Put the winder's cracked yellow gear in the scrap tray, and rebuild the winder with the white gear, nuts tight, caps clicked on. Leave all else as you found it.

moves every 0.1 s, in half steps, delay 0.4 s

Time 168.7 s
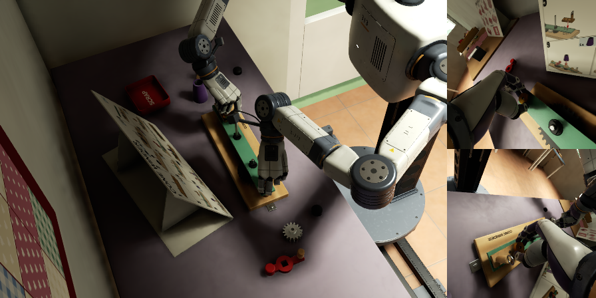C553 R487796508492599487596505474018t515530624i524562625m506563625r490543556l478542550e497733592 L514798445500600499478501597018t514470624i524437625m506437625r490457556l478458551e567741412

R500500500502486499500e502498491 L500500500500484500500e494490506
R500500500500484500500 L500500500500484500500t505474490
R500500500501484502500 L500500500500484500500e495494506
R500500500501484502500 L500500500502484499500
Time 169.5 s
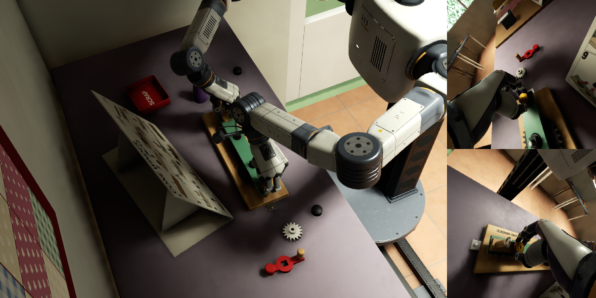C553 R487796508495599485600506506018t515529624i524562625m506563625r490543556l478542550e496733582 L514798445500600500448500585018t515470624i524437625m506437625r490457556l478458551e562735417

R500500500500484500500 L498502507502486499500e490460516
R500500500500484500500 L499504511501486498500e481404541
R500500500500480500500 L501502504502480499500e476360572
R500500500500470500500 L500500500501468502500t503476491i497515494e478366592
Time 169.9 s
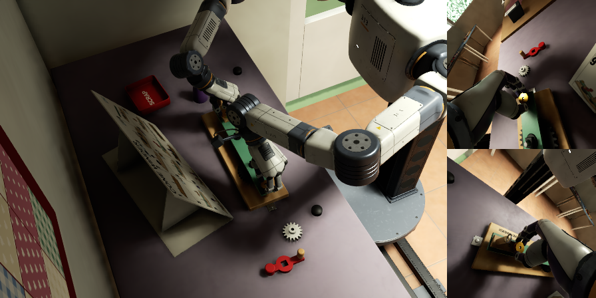C553 R487796508498599485598505519018t515529624i524562625m506563625r490543556l478542550e496734580 L514798445500600500437500578018t515470624i524437625m506437625r490457556l478458551e561732418

R500500500500464500500 L499500498501460502500e479408590
R500500500501474502500t503528490 L499498496501470502500e488454556
R500500500501488502500
hold
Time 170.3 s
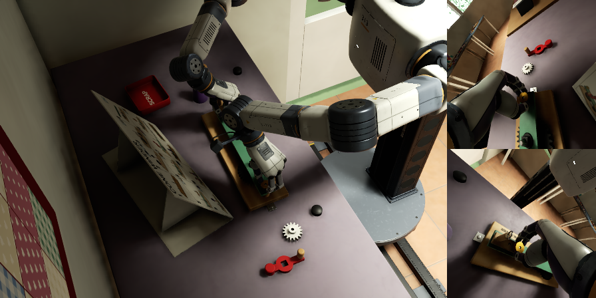C553 R487796508501599485593505536018t515529624i524562625m506563625r490543556l478542550e496734576 L514798445500600500424500565018t517470623i524436625m506437625r490457556l478458551e557709431

Lt503474491i497513496
Rt502524491i498489496m500488495 Lt503478493i498511497m499512495
Rt500510497i499495498m500495498 Lt501491498i499505499m500505498
Rt500499500i500501500m500501500 Lt500501500i500499500m500499500
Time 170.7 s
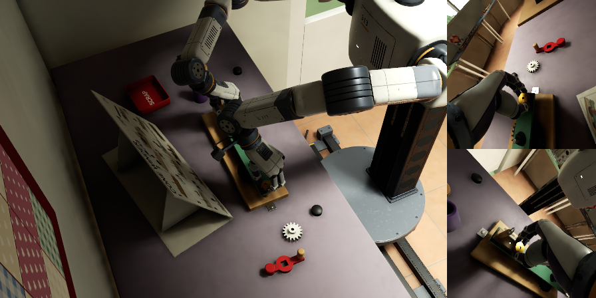C553 R487796508501599485590506544019t516529624i524562625m506563625r490543556l478542550e496733574 L514798445500600500418500557019t515471624i524437625m506437625r490457556l478458551e555703438

R500500500500502500500t500497500i500503500m500503500 L498500501500502500500t500503500i500497500m501497500
R498500501500504500500t500496500i500505500m500505500 L498500501500504500500t500504500i500495500m500496500
R500500500500512500500t500494500i500508500m500508500r500500503l500498503 L500500500499514498500t500506500i500493500m500493500r500502504l500502503e502508487
R500500500500524500500m500506500r500499504l500499503 L500500500499524498500m500493499l500501503e506512477
R502500499500542500500t500498500r500498507l501498506 L502502499500542500500t500503500i499497500m500496500r500502507l501502506e511516467
R502500499500562500500i499501500l501499503 L502502501500564500500r500500504l501500503e518518457
R502500501500582500500r500501503l500500502 L500500500500584500500m500501500r500500504l500500503e525512453
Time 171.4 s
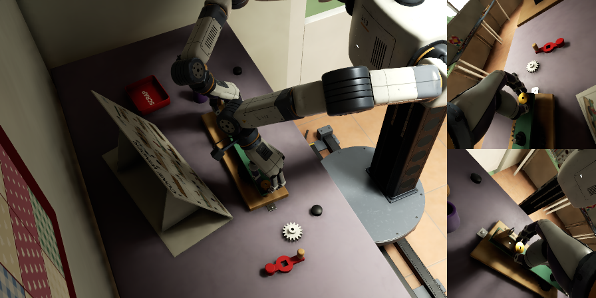C553 R487796508501599485591506542027t516525624i524566625m506567625r490543556l478542551e496733574 L514798445500600500419500559027t515474624i524433625m506432626r490457556l478458551e556704437

R502498501498598501500r500500502l500500502 L500498500500600500500l500500502e534506448
R502498499498606501500r500500502 L501500502500610500500r500500502e545514434
R502498499498610501500 L501500502501612502500r500500502
R503500497498610499500r500499501l500500502e521476577 L501500498501612502500l500500501e564514428
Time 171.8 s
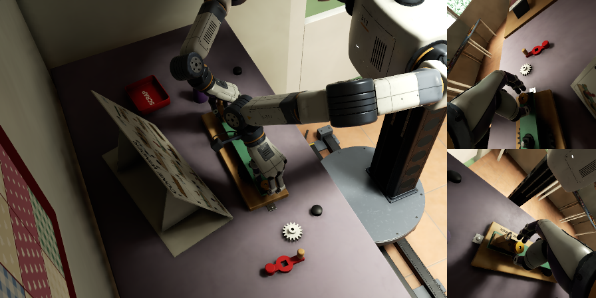C553 R487796508495599486600506507035t516522624i524572625m506572625r490541563l479540556e496734584 L514798445501600500446500584035t515478624i523428625m506427625r490459563l478460556e559707429

R503500497498610499500r500499501e523452562 L501500498499612502500r500501501
R501498498498594501500 L502500499501596502500e572518434
R501498498498576501500 L502500499500578500500l501501501e569528437
R501498498498568501500 L499500498500570500500
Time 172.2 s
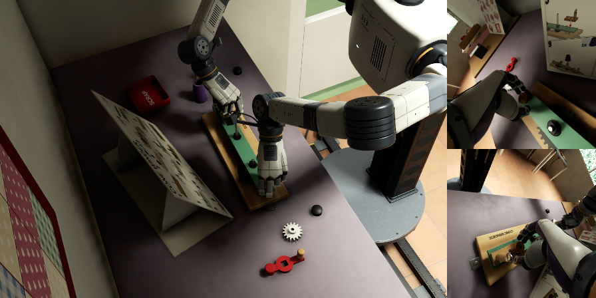C553 R487796508486599495570506429035t516522624i523572625m506572625r490541565l478540558e499731601 L514798445501600500532500595035t515478624i523428625m506428625r490459565l478460558e570709415

R501500498500566500500 L499504498500568500500e562526456
R499500498500562500500e503470491 L499500498501564502500e563528460
R499500498500562500500 L501502498501562502500
R499500498500564500500 L499502498502562499500
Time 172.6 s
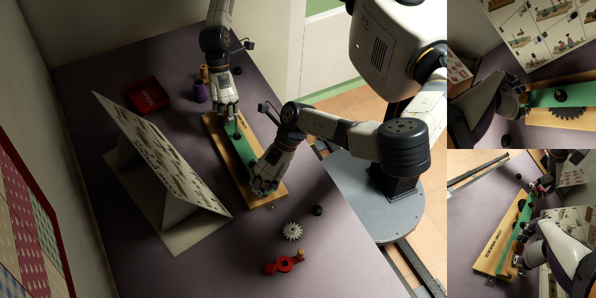C553 R487796508485599502522505403035t516522624i523572625m506572625r490540566l478540559e502718606 L514798445500600500578500563035t515478624i523428625m506428625r490460566l479461559e584713403

R498500499500564500500 L499502498501564498500
R498500499500566500500 L499500498502566499500e529482493
R498500499500564500500 L499500498500566500500
R499498496501560502500 L499498498500562500500
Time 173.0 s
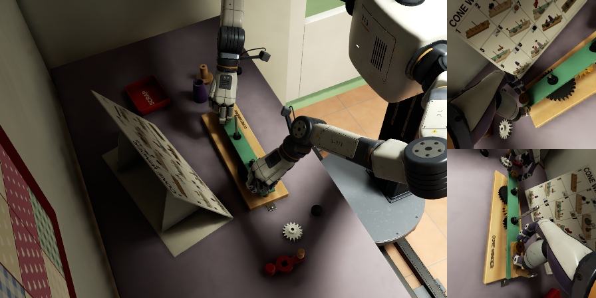C553 R487796508488599508478505403035t516522624i523572625m506572625r490540566l478540559e503714603 L514798445500600499598500520035t515478624i523428625m506428625r490460566l479461560e595717397

R499500498501556502500 L499500498500556500500e504500499
R499500498500552500500 L498500499501552502500e510538486
R499500498500550500500 L499502498501550502500e514568479
R498500499500552500500 L501502498500554500500e507576483
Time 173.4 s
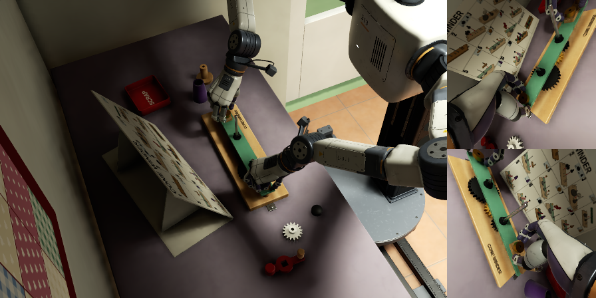C553 R487795508493599513433505426035t516522624i523572625m506572625r490540566l478540559e501715597 L514798445501600500595499468035t515478624i523428625m506428625r490460566l479461560e599713397

R498502501500564500500 L499500498499568498500e491582492
R498502501500574500500 L498500501500578500500
R498500499502586499500e494504426 L501500502500590500500e457566511
R496500499502598499500 L500500500500602500500
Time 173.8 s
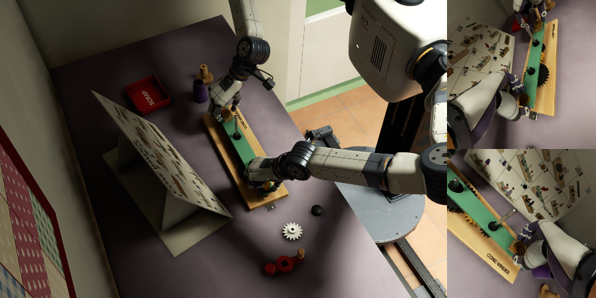C553 R487795508498599514410505457035t516522624i523572625m506572625r490540566l478540559e499715589 L514798445500600500577500436035t515478624i523428625m506428625r490460566l479461560e600724394

R498500499502592499500e498510432 L500502500502596499500
R500502500502572499500 L498502501502576499500
R501498502500546500500 L499500502500550500500
R501500502500522500500
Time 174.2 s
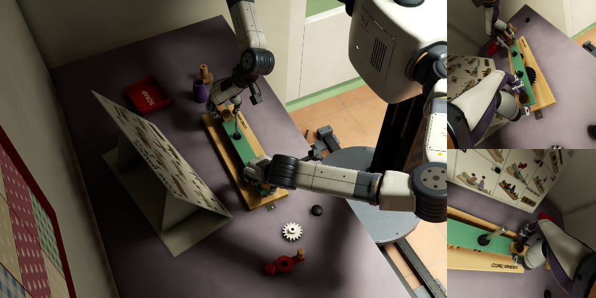C553 R487795508506599513400505507035t516522624i523572625m506572625r490540566l478540559e498716575 L514798445500600499532499405035t515478624i523428625m506428625r490460566l479461560e592737396

hold
L501500498498500501500
hold
hold
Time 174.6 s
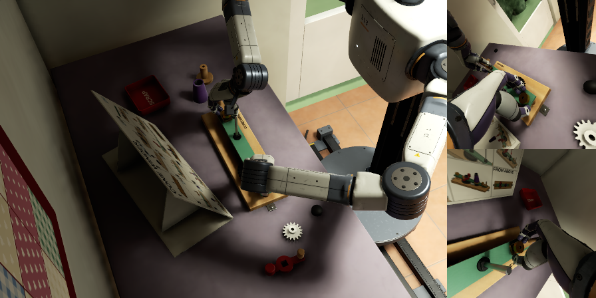C553 R487795508511599509414505551035t516522624i523572625m506572625r490540566l478540559e498719568 L514798445500600501485501401035t515478624i523428625m506428625r490460566l479461560e583739400

Rt499505500i500496500m500495500 Lt500496500i500505500m500505500
hold
Rt500505500i500496500m500495500 Lt500496500i500505500m500505500
Rt500504500i500496500m500495500 Lt500497500i500505500m500505500
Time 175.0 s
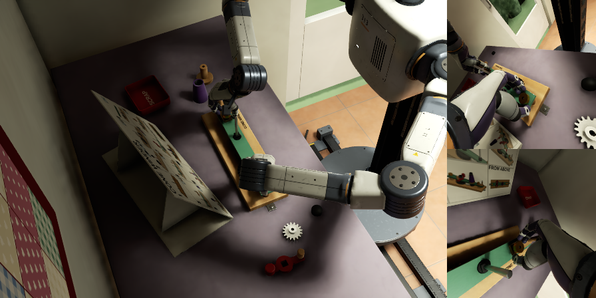C553 R487795508512599509415505552035t516522624i523572625m506572625r490540566l478540559e498719568 L514798445500600500485500401035t515478624i523428625m506428625r490460566l479461560e583739400

R500500500500498500500t500504500i500496500m500495500 Lt500497500i500505500m500505500
Rt500504500i500496500m500499500 L500500500500498500500t500497500i500505500m500505500
R500500500500496500500t500505499i500499500m500497499 L500502500500494500500t500497499i500503499m500502499
R500500500500490500500t501516495i499494498m500492496r500501498l501500498 L499502498500490500500t501486496i499507498m500506497r500500498l500500498
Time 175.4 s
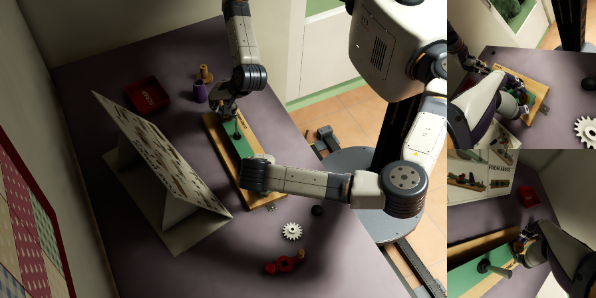C553 R487795508512599509414505551024t515528625i523566625m506566626r490540566l478540559e498719568 L514798445500600500485500401024t515473624i523435626m506435625r490460566l479461560e583739400

R500502500500476500500t502520493i499492497m500489495r500500497 L499502498500476500500t502475492i498511496m500511495r500500497
R500500500500458500500r500500497l501500497 L499500498500456500500t503473490i498513495m499513494r500500497l501500497e534488481
R502500499500428500500t501520494i499491498m499489496r500500497e501482546 L500500500500424500500i498514495m499514494r500500497
R502500499500404500500r500500497l501500498 L500500500500400500500t503477492i498513496m499513495r500500497l501499497
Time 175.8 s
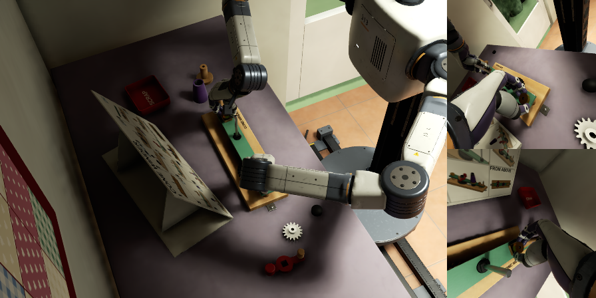C553 R487795508511599510413505548021t515529624i524565625m506565626r490540565l478540559e498718569 L514798445500600500488500401021t515472624i524437625m506436625r490460566l479461559e584739400

R502500499500404500500t501521493r500500497l500500498 L500500500500402500500t503475490i498514495m500514494r500500497
R502500499500418500500t501523491i498489496m500488495r500500497l500500498e506494567 L498500499501416502500r500500497l500500498e545464484
R500500500498428501500t501527489i498487495m500486494l500500498 L498500499501424502500t503475491r500499497l500500498
R500500500498432499500r500501497l500501498 L499498498501430502500t502477492i497512496m499513495l500500498
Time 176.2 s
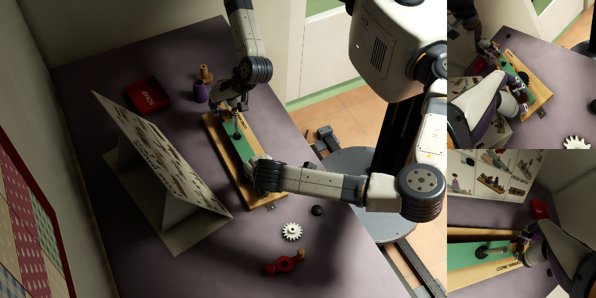C553 R487795508504599515400505493019t516530624i524564625m505564625r490540561l479540556e498716577 L514798445500600500546500411019t515470624i524437625m506436625r490460561l479460555e595736394

R500500500499436498500t501524491i498489497m500487495l500501498e509500556 L500500500500434500500t503474490i497513495m499514494r500499498l500499498e509462502
R502500499500440500500t501526490i498487496m500486494l500501498 L500500500499438498500
R502500499500440500500r499501499 L499500498500438500500t502480494i498511497m500511496r499499498l500499499
R502500501500434500500l500501499e512494540 L499500498500430500500t502482494i498509497m499510496l500499499e487498504
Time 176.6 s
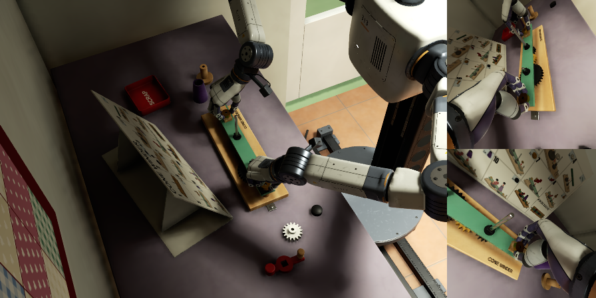C553 R487796508497599515414505449018t516531624i524564625m505564625r490540558l479540553e499716591 L514798445500600500581500442019t515471624i524438625m506436625r490459558l479460553e603728392

R502500501499428498500r500502499e515476529 L499500498500424500500m499510496r500499499
R502502501499426498500 L499500498500422500500t502481494i498511497m499511496r500498499
R502500501500430500500 L499500498501426502500t503478493i498512496m500512495
R501500502500434500500e500522521 L499500498500432500500t503475491i498514495m500513494e451502519
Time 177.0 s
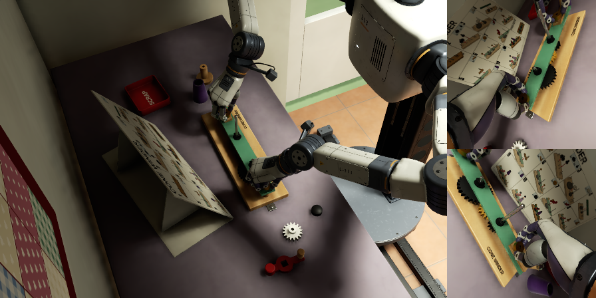C553 R487795508490599512451505413018t515531624i525564625m505564625r490542556l478542551e501715600 L514798445500600500600500492019t515471624i524437625m506436625r490458556l478459551e602725393

R501500502500438500500e494554523 L500500500500434500500t502476492i498512496m500512495
R501500502500434500500e492570521 L500500500500432500500t501481494i498509497m499509496
R501500502500428500500 L500500500500428500500
R501500502500422500500 L500500500499422498500e431504540
